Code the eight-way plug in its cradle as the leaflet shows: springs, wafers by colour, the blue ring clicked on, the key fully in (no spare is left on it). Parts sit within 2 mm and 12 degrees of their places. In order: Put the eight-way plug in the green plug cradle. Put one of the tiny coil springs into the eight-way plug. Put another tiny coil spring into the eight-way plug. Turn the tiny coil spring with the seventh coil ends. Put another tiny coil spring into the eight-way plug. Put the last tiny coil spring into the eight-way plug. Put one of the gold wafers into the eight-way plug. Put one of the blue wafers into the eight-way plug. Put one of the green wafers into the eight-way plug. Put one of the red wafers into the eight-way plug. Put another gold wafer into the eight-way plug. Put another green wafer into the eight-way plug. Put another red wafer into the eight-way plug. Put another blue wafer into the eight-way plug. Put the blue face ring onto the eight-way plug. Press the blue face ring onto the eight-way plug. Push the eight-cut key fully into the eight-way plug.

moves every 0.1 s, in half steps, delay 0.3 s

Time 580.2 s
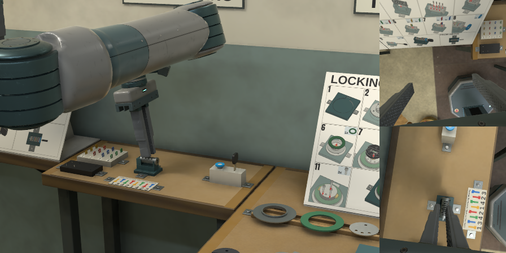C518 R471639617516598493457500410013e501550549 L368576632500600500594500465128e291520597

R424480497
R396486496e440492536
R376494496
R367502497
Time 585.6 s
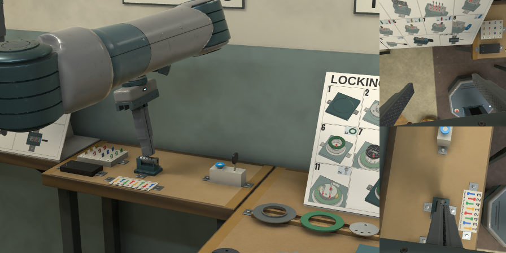C518 R472638614516598492457500410002e503549547 L368576632500600500594500465128e291521597

R497502501
hold
R500500500
hold
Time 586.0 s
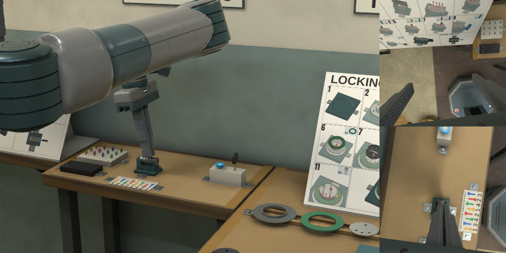C518 R472638614516598492457500410002e502549548 L368576632500600500594500465128e291521597

hold
R501498498
hold
hold
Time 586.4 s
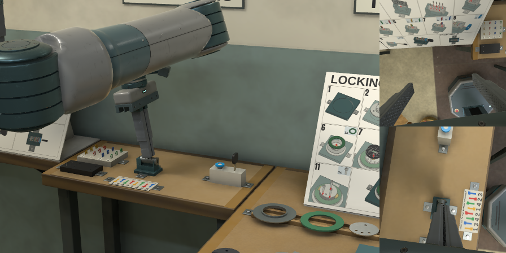C518 R471639614516598492457500410002e502549548 L368576632500600500594500465128e291521597

hold
hold
R500500500
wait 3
R499498497502500501500
R499498497502500501511
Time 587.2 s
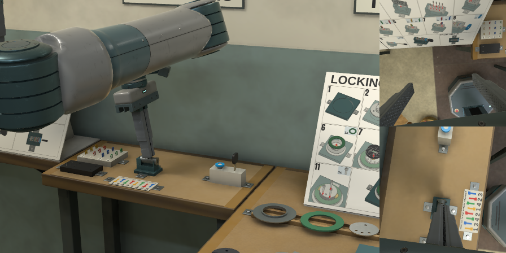C518 R471639614516598492457500410002e502550548 L368576632500600500594500465128e291521597

hold
hold
hold
hold
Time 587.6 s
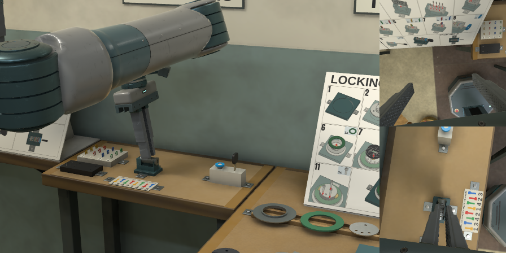C518 R471639614516598493457500410013e502549548 L368576632500600500594500465128e291521597

R501492498
R496488498
R480480502
R454478507
R423480514
R399488519
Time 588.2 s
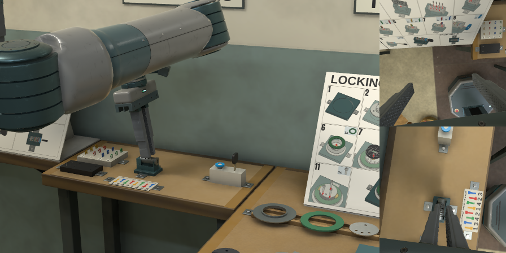C518 R471638614516599493457500410013e502549548 L368576632500600500594500465128e291521597

R387494523
R382500523
R382504523
R383510521
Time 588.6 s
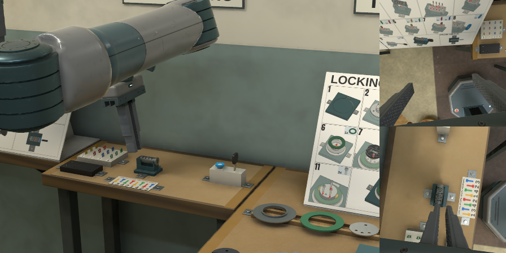C518 R458635617516599493457500410013e492548554 L368576632500600500594500465128e291521597

R385518522
R392526520
R415532517
R440536510
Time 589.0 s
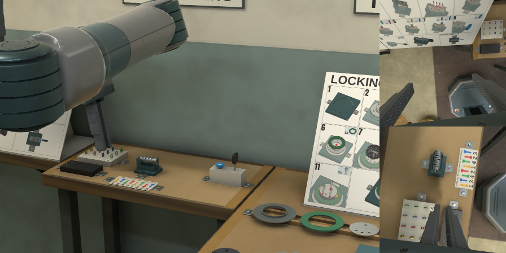C518 R439636621516598492457500410013e477551561 L368576632500600500594500465128e291521597

R468532504
R487524501
R498516499
R502510496
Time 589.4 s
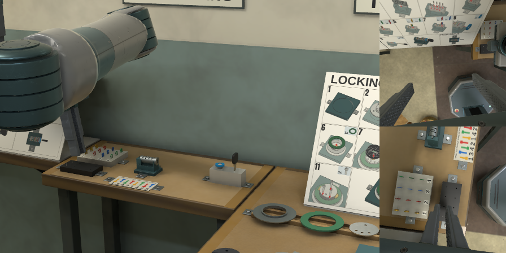C518 R425642624516598492457500410013e465556565 L368576632500600500594500465128e291521597

R502504496
hold
hold
R502498496500500500497
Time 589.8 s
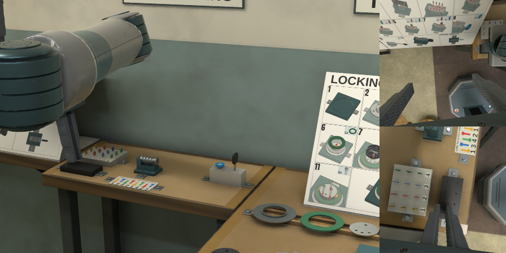C518 R424645625516598493457500410013e465557565 L368576632500600500594500465128e291521597

hold
R501498498500500500497
hold
R501498498500500500497
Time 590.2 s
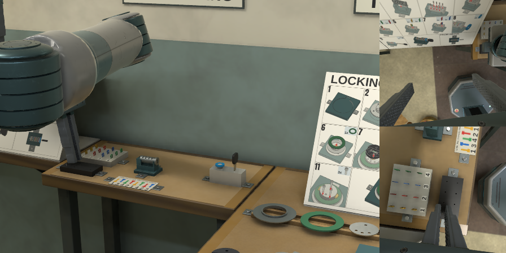C518 R424645625516598493457500410009e465557565 L368576632500600500594500465128e291521597

hold
hold
hold
R502490496
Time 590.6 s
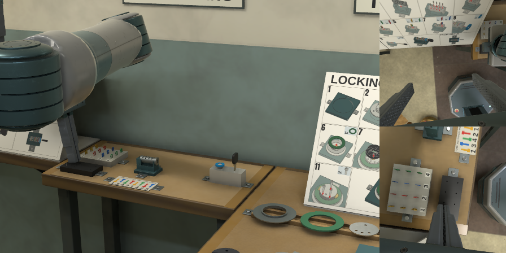C518 R424645625516598492457500410001e465557565 L368576632500600500594500465128e291521597

R503482497
R515466495
R532456491
R564452485
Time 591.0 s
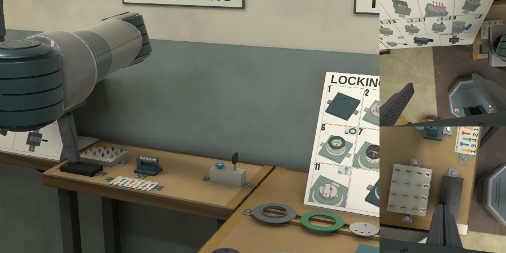C518 R424644625516598492457500410001e465557565 L368576632500600500594500465128e291521597

R595456481
R618464477e591468468
R627474476
R629482475
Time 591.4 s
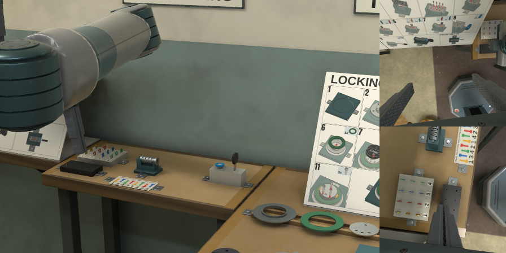C518 R432637623516598493457500410001e473552562 L368576632500600500594500465128e291521597

R627492475
R627500475
R622506477
R603514480
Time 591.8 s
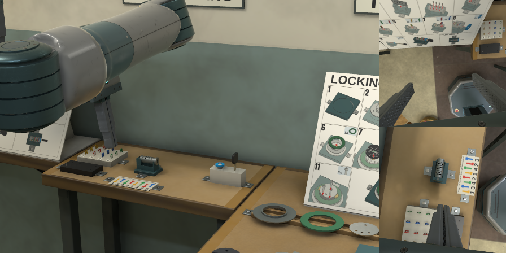C518 R453634619516599493457500410001e490548555 L368576632500600500594500465128e291521597

R578520484
R544516488
R520508493
hold
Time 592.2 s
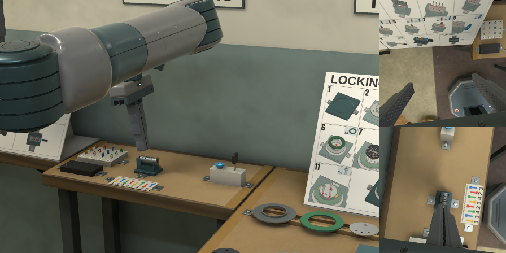C518 R471636616515599493457500410001e501549549 L368576632500600500594500465128e291521597

hold
hold
R501502498
R501504498
R501506498
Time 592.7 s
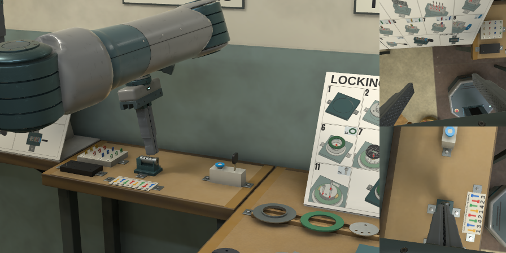C518 R474638616516598492457500410001e502549548 L368576632500600500594500465128e291521597

R501504498
R498502499
R496500498
R497500497
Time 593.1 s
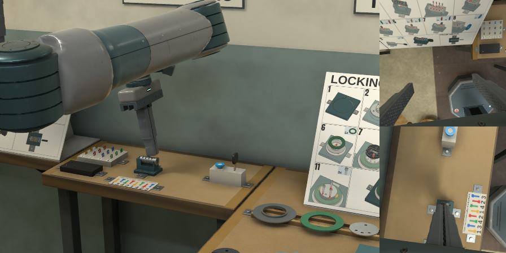C518 R474639616516598492457500410001e502550548 L368576632500600500594500465128e291521597

R502498494
R500498494
R500498496
hold
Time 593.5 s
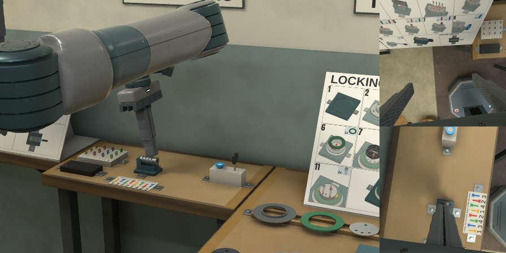C518 R473639616516598492457500410001e502550548 L368576632500600500594500465128e291521597

hold
hold
R499498497500500500512
hold
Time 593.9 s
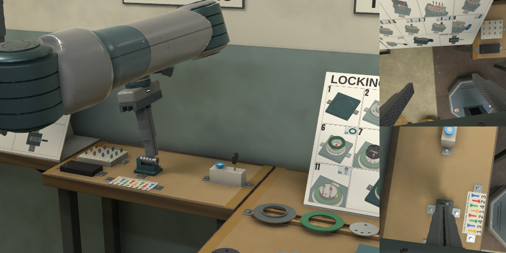C518 R473639616516598493457500410001e502550548 L368576632500600500594500465128e291521597

hold
hold
hold
hold
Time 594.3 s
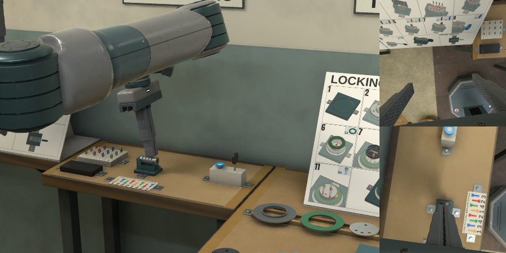C518 R473639616516598492457500410001e502550548 L368576632500600500594500465128e291521597

hold
R501494498
R496486498
R477480499
R448478500
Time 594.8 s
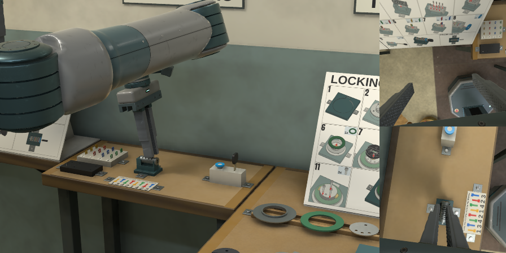C518 R473639616516598492457500410013e502550548 L368576632500600500594500465128e291521597

R417482502
R392486505
R378492506
R372498506
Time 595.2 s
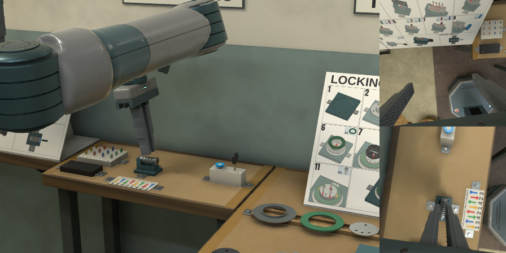C518 R468636616516598492457500410013e499549550 L368576632500600500594500465128e291521597

R373504504
R373510504
R377518504e407518537
R382526503e406520533
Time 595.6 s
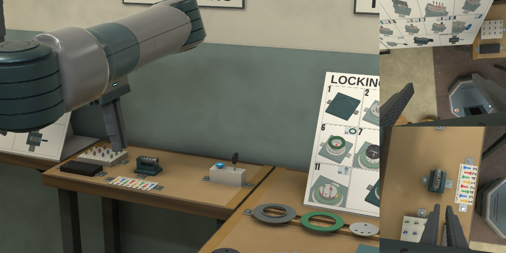C518 R448635618516598492457500410013e486549557 L368576632500600500594500465128e291521597

R406534502
R432538502
R463532500
R484524498
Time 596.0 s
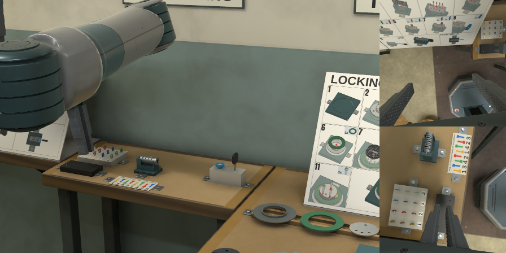C518 R428639619516598492457500410013e471552563 L368576632500600500594500465128e291521597

R496514498
R501508498
R501504498
hold
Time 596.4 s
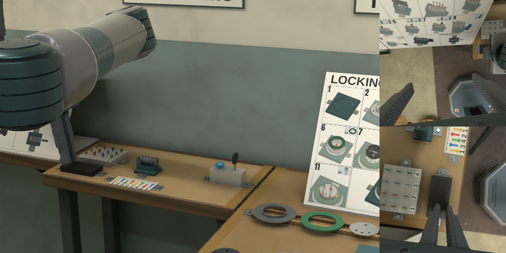C518 R421644619516598492457500410013e467555564 L368576632500600500594500465128e291521597

hold
R502498496502500501497
hold
hold
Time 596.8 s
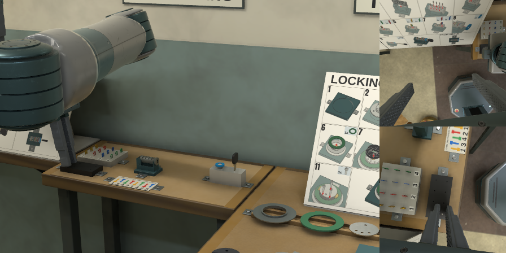C518 R421645619516598492457500410013e467556564 L368576632500600500594500465128e291521597

R501498498500500500497
hold
R499498497500500500497
hold
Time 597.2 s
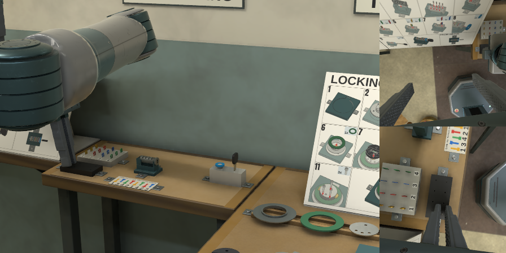C518 R421645619516599493457500410004e467555564 L368576632500600500594500465128e291521597

hold
hold
hold
R501490498
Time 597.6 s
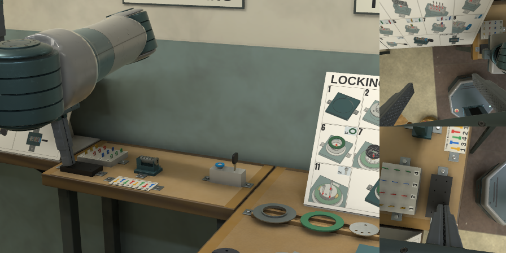C518 R421645619516598493457500410001e467555564 L368576632500600500594500465128e291521597

R503482497
R517466496
R535456493
R569452490
R601456485
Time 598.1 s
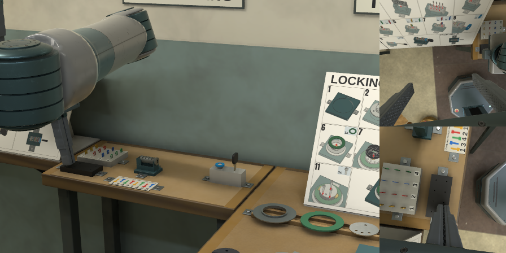C518 R421644619516598493457500410001e468554564 L368576632500600500594500465128e291521597

R623466484
R631474482
R633484481
R633492481
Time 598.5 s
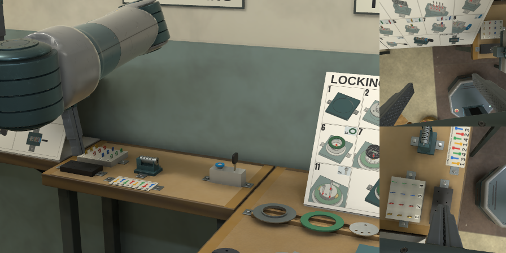C518 R433637618516599493457501410001e480549560 L368576632500600500594500465128e291521597

R633500481
R629506482
R608514484
R581520488498500499500
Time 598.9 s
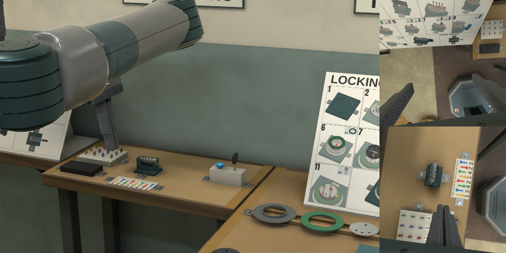C518 R455634615516599493457501410001e496547552 L368576632500600500594500465128e291521597

R547516491
R521508496
hold
hold
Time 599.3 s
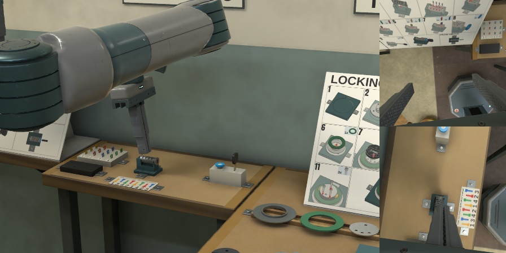C518 R472637613515599493457500410001e504549546 L368576632500600500594500465128e291521597

hold
R502502496
R503504497
R502506496
R501504498
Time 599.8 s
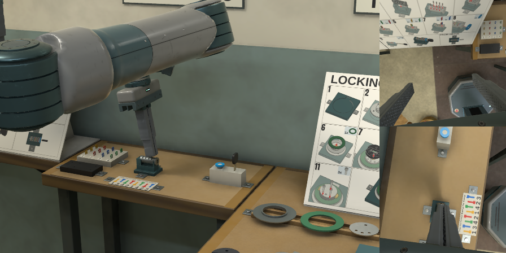C518 R473638613516598492457500410001e504549546 L368576632500600500594500465128e291521597

R498502499
R496502500
R497502501
R503502499
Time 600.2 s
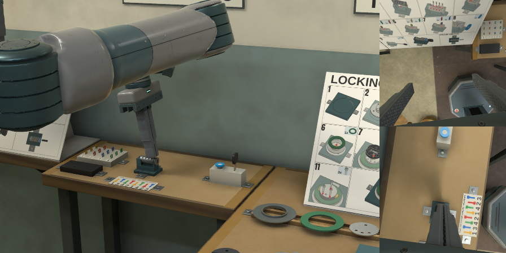C518 R474638613516598492457500410001e504550546 L368576632500600500594500465128e291521597

R503498499
R500498500502500501500
hold
hold
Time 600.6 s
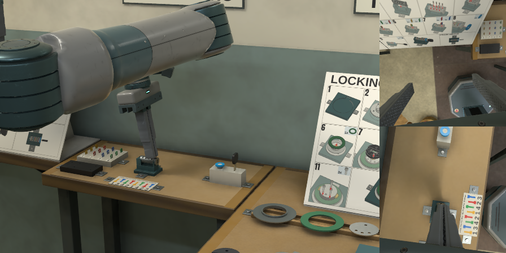C518 R474639613516598492457500410001e504550546 L368576632500600500594500465128e291521597

R500498500502500501512
hold
R501498498500500500500
R499498497
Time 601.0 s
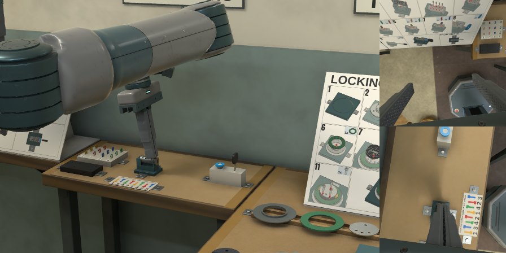C518 R474639613516598492457500410003e504550546 L368576632500600500594500465128e291521597

hold
R499494497
R499488497
R490482504500492500500
